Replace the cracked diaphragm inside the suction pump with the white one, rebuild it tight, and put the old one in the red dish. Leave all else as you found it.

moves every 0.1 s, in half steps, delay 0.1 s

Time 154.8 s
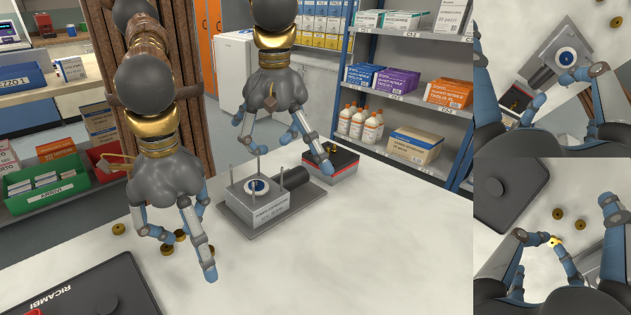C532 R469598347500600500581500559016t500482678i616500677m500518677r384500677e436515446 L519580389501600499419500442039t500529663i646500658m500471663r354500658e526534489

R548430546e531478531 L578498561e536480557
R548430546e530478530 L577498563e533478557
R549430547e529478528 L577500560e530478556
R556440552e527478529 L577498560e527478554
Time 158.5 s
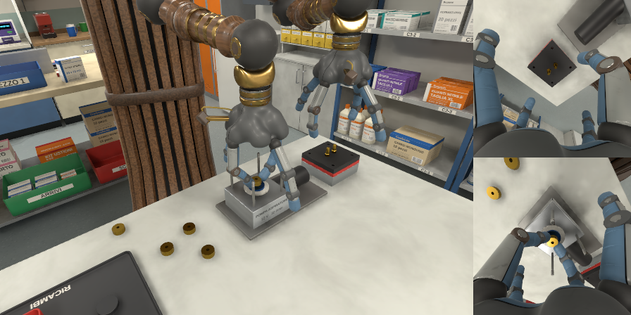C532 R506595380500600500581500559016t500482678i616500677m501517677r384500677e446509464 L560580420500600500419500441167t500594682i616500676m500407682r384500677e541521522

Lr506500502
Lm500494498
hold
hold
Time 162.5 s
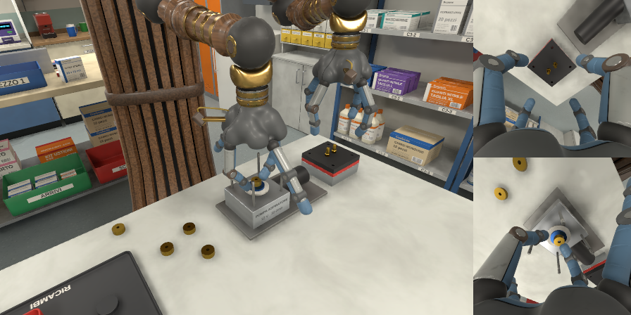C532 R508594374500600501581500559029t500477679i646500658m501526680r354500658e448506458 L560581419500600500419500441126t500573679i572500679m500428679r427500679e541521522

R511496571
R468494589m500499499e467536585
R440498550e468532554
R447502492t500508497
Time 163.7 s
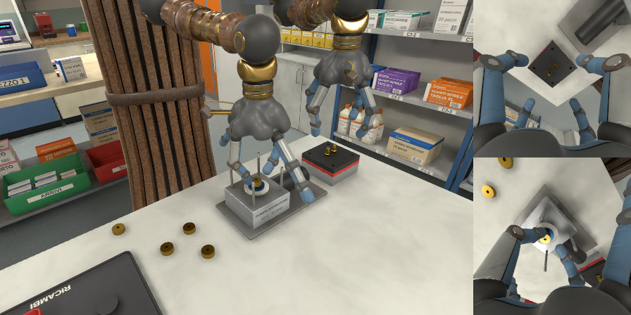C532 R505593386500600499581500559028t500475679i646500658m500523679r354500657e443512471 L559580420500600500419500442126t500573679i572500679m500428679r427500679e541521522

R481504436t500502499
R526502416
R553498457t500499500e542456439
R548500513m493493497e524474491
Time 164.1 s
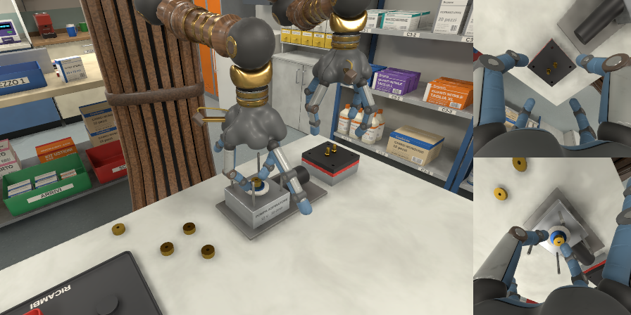C532 R506593375500600501581500559030t500477679i646500658m505528681r354500657e446509461 L560580420500600500419500441126t500573679i572500679m500428679r427500679e541521522

R514496571m497497498e493510555
R467494588m499500499e465536583
R439498548e464536552
R445506493t500507498m500501501
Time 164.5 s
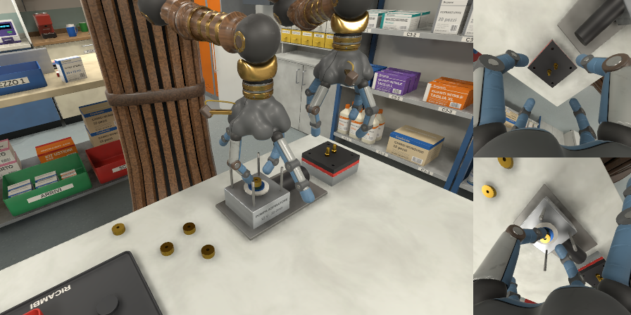C532 R505593386500600499581500559028t500475679i646500658m500523678r354500657e443512471 L559580420500600500419500442126t500573679i572500679m500428679r427500679e541521522

R481504436t500502500
R528502415
R553500457
R548502513m491494498e523476490
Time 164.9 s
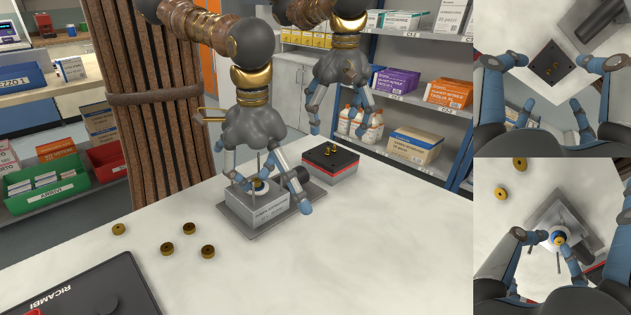C532 R506593375500600501581500559030t500477679i646500658m504527680r354500657e446509461 L560580420500600500419500441126t500573679i572500679m500428679r427500679e541521522

R513496573e496508555
R468494589e468534586
R443498550
R449504498t500507497
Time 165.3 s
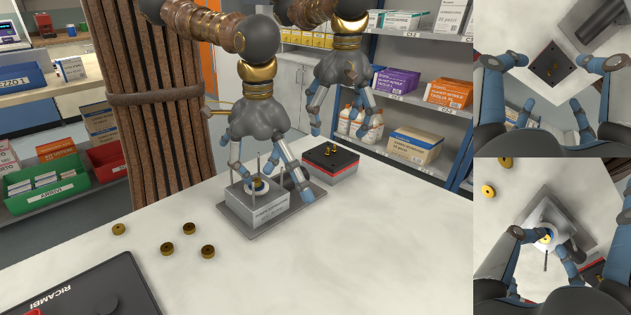C532 R505593386500600499581500559028t500475680i646500658m500523679r354500657e443512471 L559580420500600500419500442126t500573679i572500679m500428679r427500679e541521522

R479502459
R512502457
R522500480t500499500
R514498503t500499500
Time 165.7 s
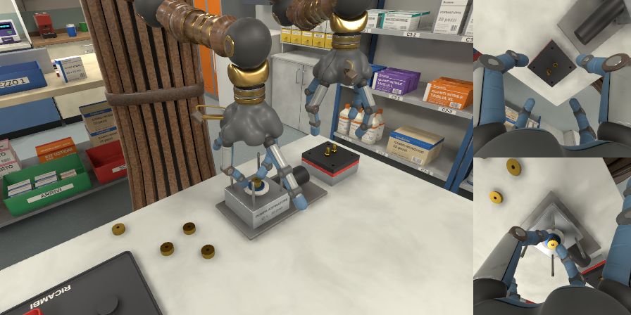C532 R505594379500600501581500559028t500477679i646500658m501525679r354500657e445510464 L560581419500600500419500441126t500573679i572500679m500428679r427500679e541521522

R504496510
hold
hold
hold
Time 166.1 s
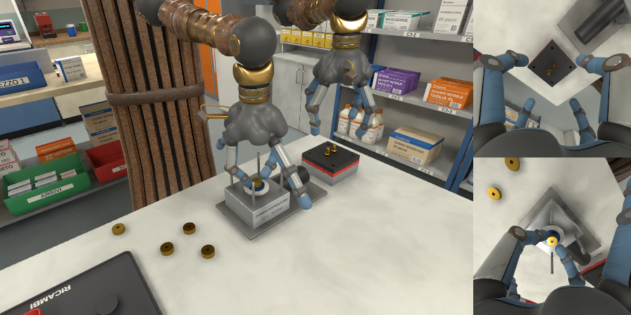C532 R506594381500600500581500559027t500477679i646500658m500523679r354500657e445510465 L559580420500600500419500441126t500573679i572500679m500428679r427500679e541521522

R500500500
hold
L497498500
L497498500
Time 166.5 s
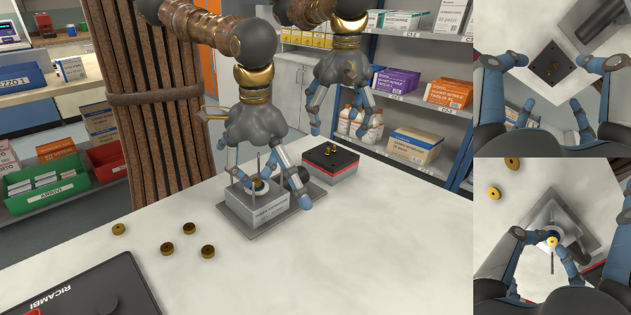C532 R506594380500600500581500559027t500477679i646500658m500523679r354500657e445510464 L560580419500600500419500441126t500573679i572500679m500428679r427500679e541521522

hold
hold
hold
R474498513
R458498517e483516526
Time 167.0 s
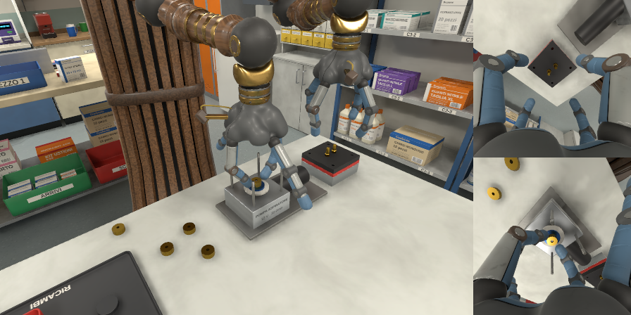C532 R506594380500600500581500559027t500477679i646500658m500523679r354500657e445510464 L560580419500600500419500441126t500573679i572500679m500428679r427500679e541521521

R485500478e509492481
R528498439e537462428
R551498461e539458437
R549502509
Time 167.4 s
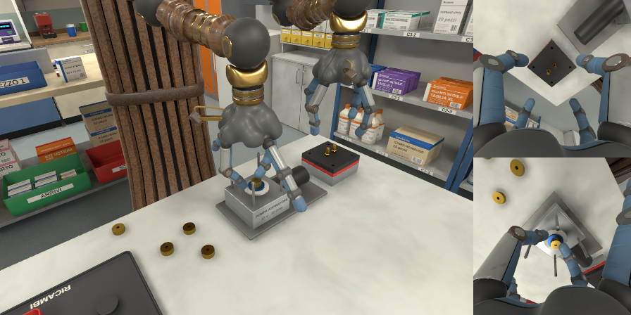C532 R505593377500600500581499559032t500477679i646500658m508528680r354500657e446509462 L559580420500600500419500441126t500573679i572500679m500428679r427500679e541522522

R516500564
R470496585
R444498551e465534554
R449504498t500507498e487514504
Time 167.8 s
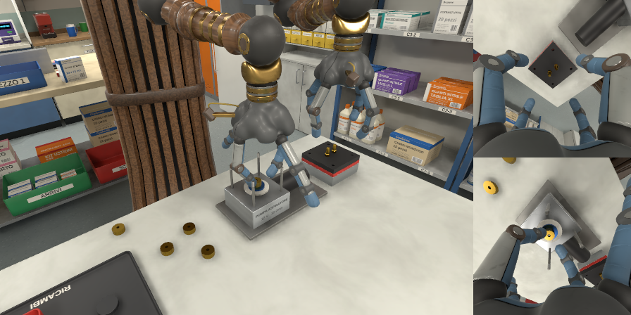C532 R507593386500600499581500559030t500473680i646500658m499523679r354500657e442512471 L560580419500600500419500442126t500573679i572500679m500428679r427500679e541521522

R487502439e521482443
R529502416t500501500e542458410
R547500454e537460436
R535500509t500499500e517482489
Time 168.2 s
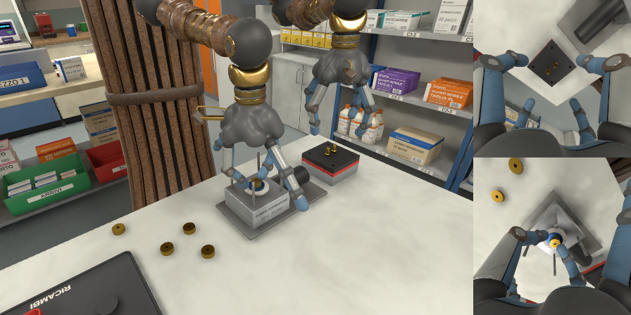C532 R507594375500600500581500559027t500477679i646500658m501524679r354500657e448506458 L560580419500600500419500441126t500573679i572500679m500428679r427500679e541522521

R503494565e488514552
R464494585e465538581
R447496549
R456504497t500504499
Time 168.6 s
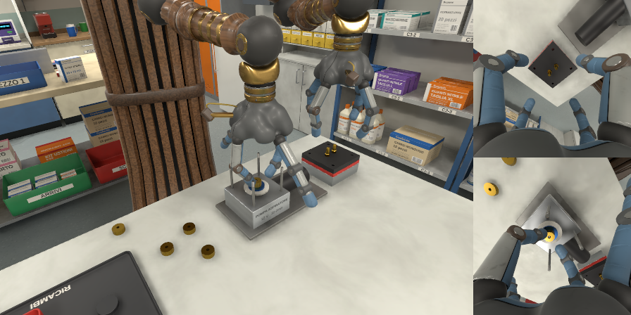C532 R507593384500600500581500559030t500473680i646500658m499523679r354500657e445510468 L560580419500600500419500442126t500573679i572500679m500428679r427500679e541521522

R493504442
R530502418
R546498455e539456439
R536500510 L499502501
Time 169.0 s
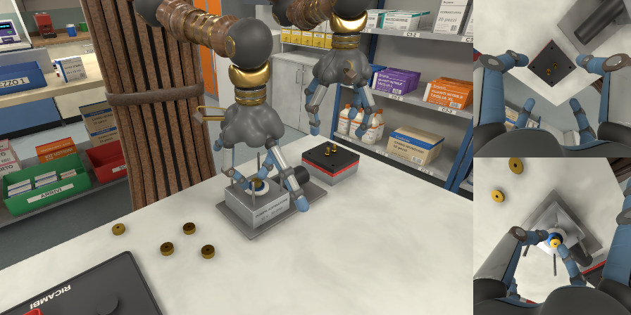C532 R507594374500600500581500559028t500477679i646500658m501525679r354500657e448506458 L560580419500600500419500441126t500573679i572500679m500428679r427500679e541522521

R504494567m500499500 L495512507
R462494586 L495526510
R446498550 L495544507e496504498
R455506495 L497558503e496506496
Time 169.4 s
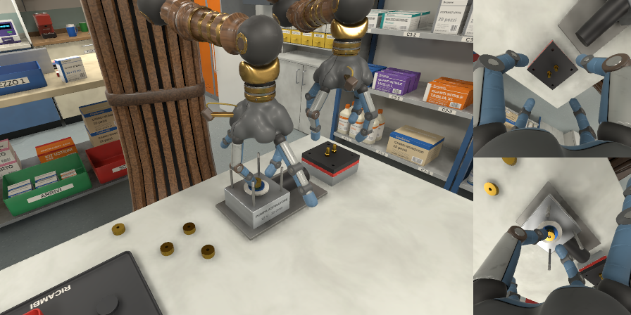C532 R506593386500600499581500559027t500476679i646500658m500523679r354500657e442513470 L560585420500600500419500441126t500573679i572500679m500428679r427500679e540522522

R494504440e526476446 L500566497e492506494
R532502419e547452416 L502568496e489508494
R544498457 L499566499500500500500e487508495
R532500508m497497499 L497562503e487508495
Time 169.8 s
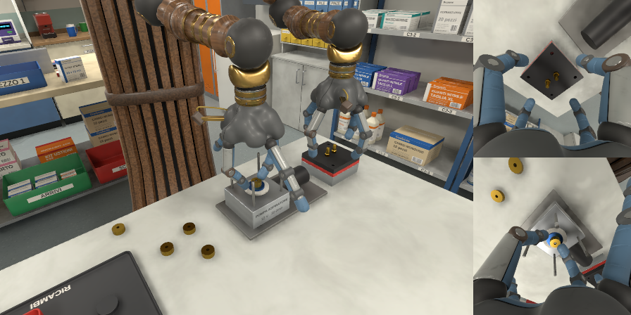C532 R507594375500600501581500559028t500477679i646500658m501525680r354500657e448506458 L560600419500600500419500441126t500573679i572500679m500428679r427500679e538524521

R508496541 L494552505e490506495
R478498544 L495544507e493506493
R471504524 L497530506
R481506503 L497518500
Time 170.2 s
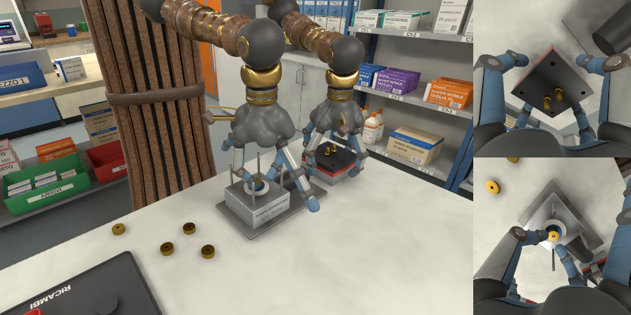C532 R508594380500600500581500559027t500476679i646500658m500523679r354500657e446509464 L560611420500600500419500441126t500573679i572500679m500428679r427500679e536525520

R490506495 L500508497
hold
hold
hold
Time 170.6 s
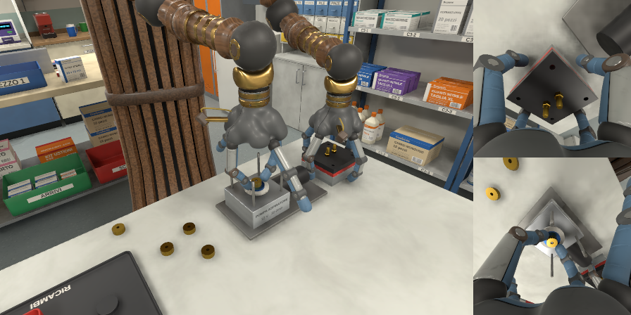C532 R506595380500600500581500559026t500477679i646500658m500523679r354500657e445510464 L560614419500600500419500441126t500573679i572500679m500428679r427500679e536525519

hold
hold
hold
L497498503
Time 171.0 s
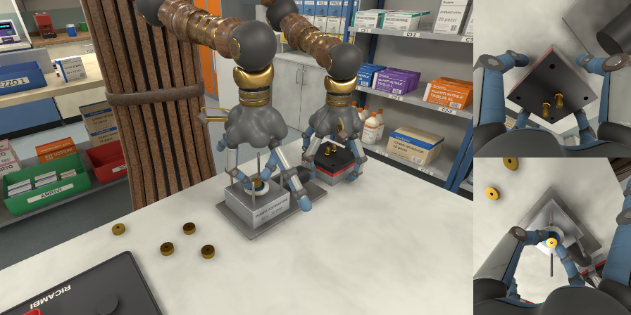C532 R506595381500600500581500559026t500477679i646500658m500523679r354500657e445510464 L560613420500600500419500441126t500573679i572500679m500428679r427500679e536525520

hold
L497496503
hold
hold
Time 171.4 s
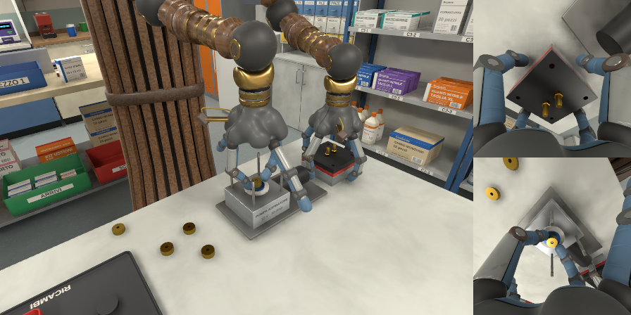C532 R506595380500600500581500559026t500477679i646500658m500523679r354500657e445510464 L559613420500600500419500441126t500573679i572500679m500428679r427500679e536525520

R497500500500462500500t500505500m500495500
R497500500500430500500
R496498501500448500500t500505500m500494500
R497498503500488500500t500506499m500499499
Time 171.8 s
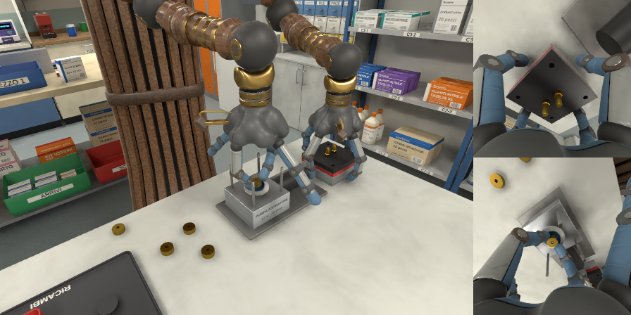C532 R506595380500600500563500578020t500480679i646500658m500521680r354500657e443512463 L559613420500600500419500441126t500573679i572500679m500428679r427500679e536525520

R499498501500538500500t500505497i499500501m501492495r501500501e515484505
R499498501499578499500t500512492i494500505m500480488r506500505
R498498504499594499500t500518488i493500506m498467479r507500506e526476511
R497498503500590500500t500521486i492500506m497466477r508500506
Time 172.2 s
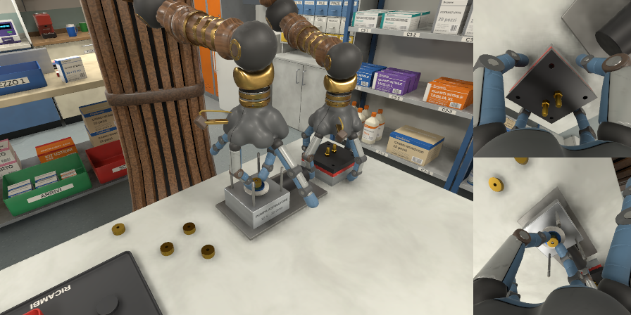C532 R506595380500600500583500555019t500482679i643500660m503521679r357500660e446509465 L559613420500600500419500441126t500573679i572500679m500428679r427500679e536525520

R497498503500556500500t500521487i492500506m493466478r508500506
R499496501500520500500t500521487i492500506m494468479r508500506
Ri492500505r508500505
Ri492500505r508500505
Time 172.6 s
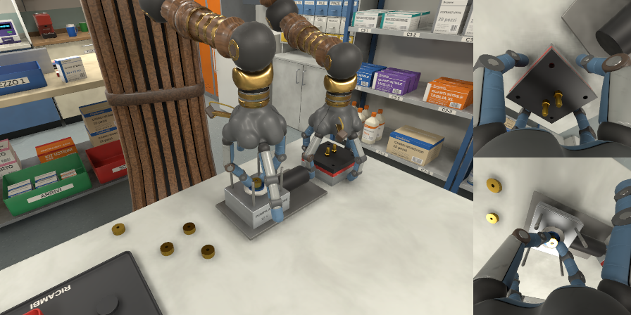C532 R506595381500600500597499524016t500483678i635500667m505519679r365500666e447508465 L559613420500600500419500441126t500573679i572500679m500428679r427500679e536525520

Rt500516491i495500503m496475485r505500503 Lt500497500i497500500m500503500r503500500
Rt500505497i502500499m498491496r498500499 Lt500492500i492500500m500508500r508500500
Rt500499500i505500497m500501500r495500497 Lt500488500i488500500m500512500r512500500
Rt500499500m500502500 Lt500488500i488500500m500512500r512500500
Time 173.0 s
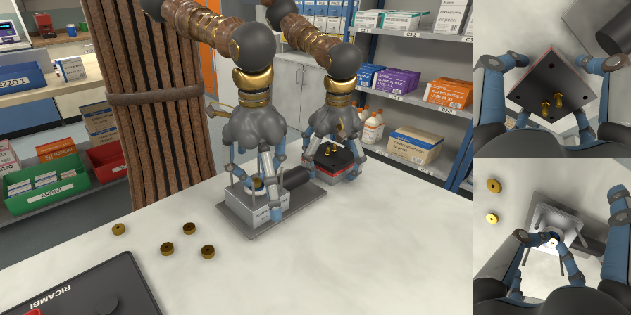C532 R506595380500600500597500524017t500482678i629500670m506519679r371500670e447507465 L559613420500600500419500441116t500568679i568500679m500432679r432500679e536525520

Rt500498500m500503500 Lt500493500i493500500m500506500r507500500
Rt500498499m500503500 Lt500495498i490500498m500509498r507500498
Rt500495499i503500498m499506500r497500498 Lt500487496i479500495m500520495r517500495
Rt500493500i508500494m497507500r492500494 Lt500482495i471500492m500528492r525500493
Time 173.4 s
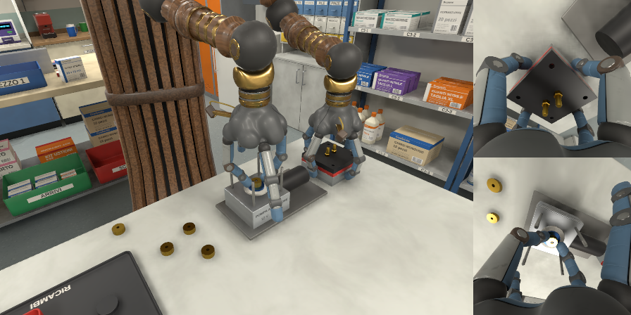C532 R506595380500600500597500524023t500479678i632500668m506522679r367500668e447507465 L559613420500600500419500441106t500563679i564500679m500438679r439500679e536525520

Ri510500492m496505500r490500492
Ri509500493m496503500r491500493
R496496501i506500495r494500495
R496486501i504500497r496500497 L499488501m501526493
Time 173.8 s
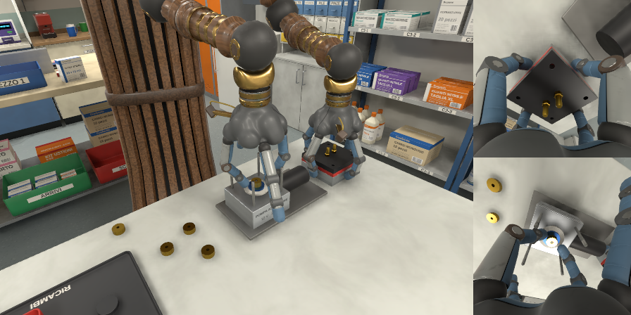C532 R506595380500600500597500524035t500473678i642500661m502527679r358500661e447507465 L560613420500600500419500441104t500562678i563500679m500439679r440500678e536525520

R497474503m499500500 L497476503
R497450503i501500499e515484508 L497460500
R497430503e519478512 L497446500
R497422503e519478509 L492426497e514492501
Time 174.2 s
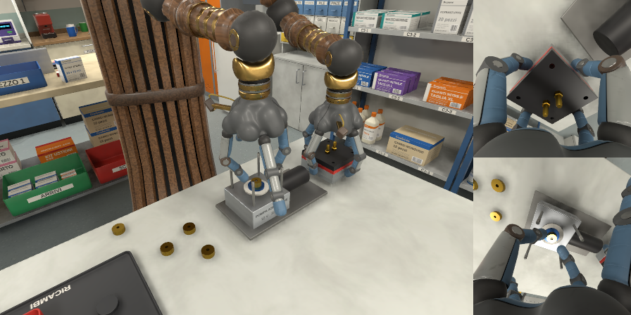C532 R506589380500600500597500524036t500473679i646500658m500528679r354500658e448506467 L559610420500600500419500441104t500562678i563500679m500439679r440500678e536525521

R494428500i503500497e517480504 L481416491e513494493
R476452489500494500500e506492495 L461420476e506502480
R456480475500486500500e493508487 L442428461e499510463
R434494463501482501500e484518480 L428434452e494518452
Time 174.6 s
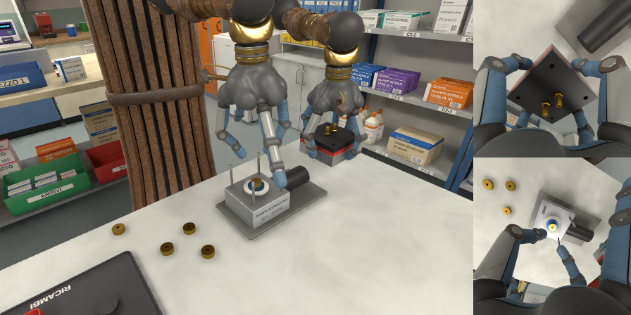C532 R503575379501600500596499527036t500473679i643500660m500528679r354500658e450505469 L554593416500600500419500441104t500562678i563500679m500439679r440500678e537525518

R421498456501484501500e480522475 L426440449e488520446
R418506456500484500500i504500496e477524475 L426446449e484520441
R418518458500484500500e473526473 L424450450e481520438
R424534461500484500500e470528470 L421460450e477520434
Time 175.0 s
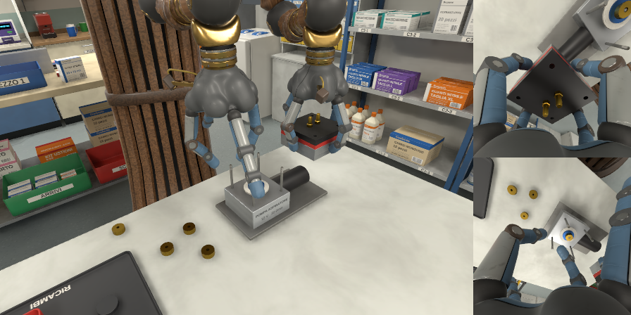C532 R487576369500600500592500540036t500473679i643500660m500528679r354500658e444510464 L539582404500600500419500441104t500562678i563500679m500439679r440500678e534529505

R431550463500484500500e466528469 L419470447e470520432
R435560465499484501500e466528469 L416482444m502526493e466518431
R436562466499484501500e464526470 L417492446e465516435
R436564466499484499500e464526470 L426496452e467514443
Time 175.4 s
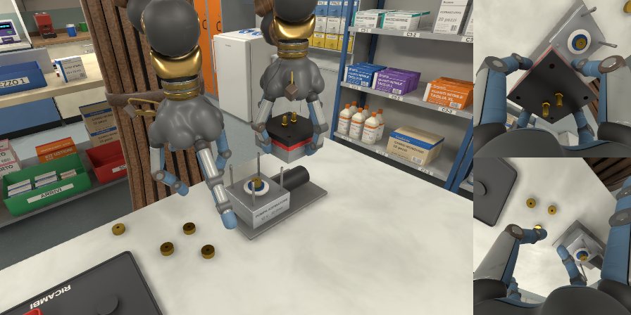C532 R473587361500600500586500551036t500473679i643500660m500528679r354500658e437517458 L521578392500600501419500441104t500562678i563500679m500439679r440500678e526533491

R438562468499484499500e467522470 L438496459e475508452
R446552474499490499500 L450494470e483504461
R458540481 L460494477e487502468
R469528487 L472492485e492500477
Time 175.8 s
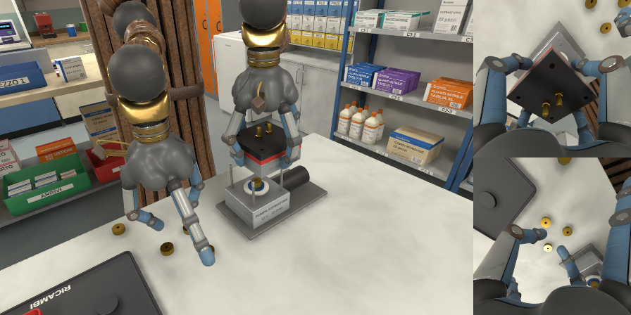C532 R462599354500600501581500559036t500473679i643500660m500528679r354500658e431520454 L510579384500600501419501441104t500562678i563500679m500439679r440500678e522535484

R479516492 L483492491e498500486
R489506497 L492492497e500500492
Le503498494
hold
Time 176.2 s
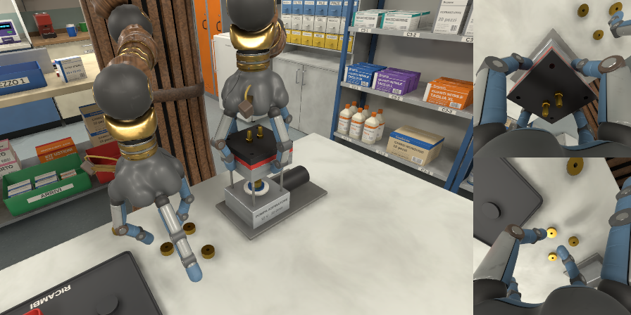C532 R457604352500600500581500559036t500473679i643500660m500528679r354500658e429522452 L506579381500600500419500441104t500562678i563500679m500439679r440500678e521535481

L497492503
hold
hold
L497494503m503526493
L499498501
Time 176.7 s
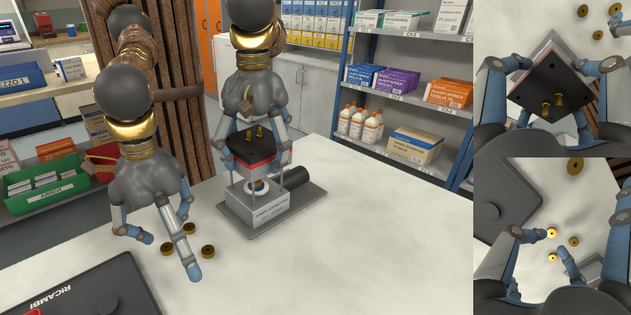C532 R457604352500600500581500559036t500473679i643500660m500528679r354500658e429522452 L506579381500600500419500441104t500562678i563500679m500439679r440500678e521535481

L499502501
L499502501
L497502503
L497504503
